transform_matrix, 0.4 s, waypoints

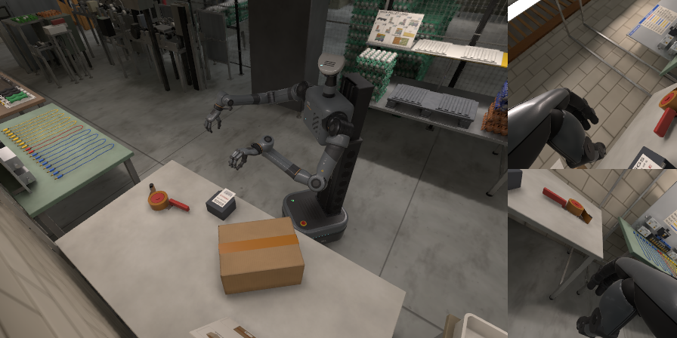R 670 -351 134, 1 0 -100, 93 38 0, 47, tips 17 15 123, 26 79 125, 6 78 125, -15 78 121. L 622 160 226, 65 43 -62, -64 -12 -76, 31, tips 17 -23 123, 26 -70 125, 6 -71 124, -15 -71 121. Base. Camera 744 1184 1154, -16 -71 -68, -97 24 -4
right matrix: -0.379 0.925 0.006 0.670 0.925 0.380 -0.003 -0.351 -0.005 0.004 -1.000 0.134; gripper: 0.047; thumb: 0.017 0.015 0.123; index: 0.026 0.079 0.125; middle: 0.006 0.078 0.125; ring: -0.015 0.078 0.121
left matrix: 0.402 -0.643 0.652 0.622 -0.893 -0.120 0.433 0.160 -0.200 -0.757 -0.622 0.226; gripper: 0.031; thumb: 0.017 -0.023 0.123; index: 0.026 -0.070 0.125; middle: 0.006 -0.071 0.124; ring: -0.015 -0.071 0.121
base: 0.000 0.000 0.000

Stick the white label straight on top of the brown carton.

right matrix: -0.380 0.925 0.006 0.671 0.925 0.380 -0.002 -0.351 -0.004 0.004 -1.000 0.134; thumb: 0.017 0.016 0.123; index: 0.027 0.078 0.125; middle: 0.006 0.078 0.124; ring: -0.015 0.079 0.121
left matrix: 0.648 -0.526 0.551 0.631 -0.762 -0.427 0.487 0.172 -0.021 -0.735 -0.678 0.184; index: 0.026 -0.070 0.124; middle: 0.006 -0.072 0.124
